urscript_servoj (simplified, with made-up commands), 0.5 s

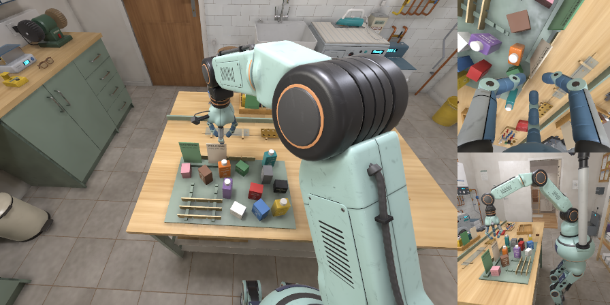R joints -27 32 76 -4 65 28, 510 261 192, 0 -1 -100, 100 1 0, 32, tips 0 -24 146, 21 12 146, -21 12 147. Torso joints 288. Base. Camera 47 214 683, 62 3 -78, 5 -100 0
servoj([-0.4773, 0.5636, 1.3294, -0.0699, 1.1418, 0.4935])
rq_move(198)
set_thumb([0.000, -0.024, 0.146])
set_index([0.021, 0.012, 0.146])
set_middle([-0.021, 0.012, 0.147])
set_torso([0.288])
set_base([0.000, 0.000, 0.0000])

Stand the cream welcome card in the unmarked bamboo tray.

servoj([-0.5117, 0.6089, 1.2726, -0.0724, 1.1529, 0.5331])
set_middle([-0.020, 0.012, 0.146])
